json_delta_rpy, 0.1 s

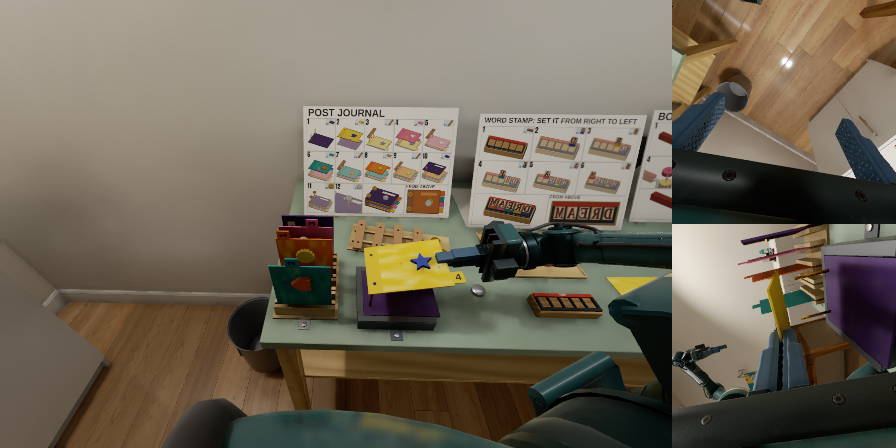R 357 -348 136, 37 91 -18, -4 -17 -98, 2. L 321 329 415, 0 0 -100, 0 100 0, 110. Base. Head -22 42. Camera 107 -31 541, 69 -28 -67, -37 -93 0

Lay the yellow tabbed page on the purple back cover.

{"right": {"position": {"x": 0.2, "y": 0.9, "z": -3.3}, "grip": 0.00}}
